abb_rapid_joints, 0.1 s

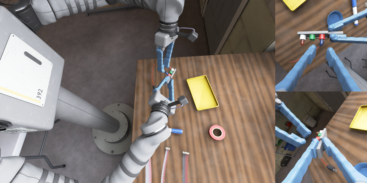R joints 31 30 -41 106 -119 55 -9, 544 27 127, 30 87 -39, 65 -49 -58, 7. L joints 70 33 -65 91 -125 112 -22, 533 89 152, -15 -34 -93, -62 -70 36, 25. Camera 493 -245 685, -14 39 -91, 98 -7 -18
T_ROB_R: MoveAbsJ [30.8,30.0,-41.3,105.8,-119.2,55.2,-8.7], vmax, fine, tool0;
T_ROB_R: g_MoveTo 6.7;
T_ROB_L: MoveAbsJ [69.9,32.7,-65.4,91.0,-124.8,112.3,-22.1], vmax, fine, tool0;
T_ROB_L: g_MoveTo 25.3;

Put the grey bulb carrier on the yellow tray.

T_ROB_R: MoveAbsJ [32.7,28.7,-41.2,102.4,-115.5,57.3,-10.2], vmax, fine, tool0;
T_ROB_R: g_MoveTo 0.0;
T_ROB_L: MoveAbsJ [67.1,36.0,-61.7,91.3,-119.4,107.9,-32.9], vmax, fine, tool0;
T_ROB_L: g_MoveTo 56.3;
